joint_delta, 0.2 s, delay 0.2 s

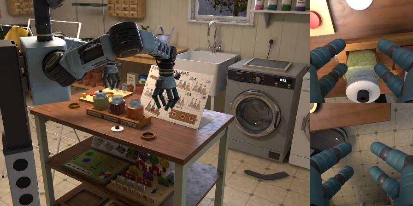R joints -48 133 42 103 -66 71 -72, 475 -252 230, 0 0 -100, 39 -92 0, 22, tips 19 -19 131, 19 19 131, -19 19 131, -19 -19 131. L joints 87 75 -95 103 -92 83 -39, 448 375 151, -1 0 -100, 38 -92 0, 39, tips 19 27 131, 19 -27 131, -19 -27 131, -19 26 131. Torso joints 754. Base. Camera -111 -1317 678, 42 84 -34, 89 -45 1

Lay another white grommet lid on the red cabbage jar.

R501499500501500500500501t500499500i500500500m500500500r500500500 L428359489232507414377499t500500500i500500500m500500500r500500500 B500500500
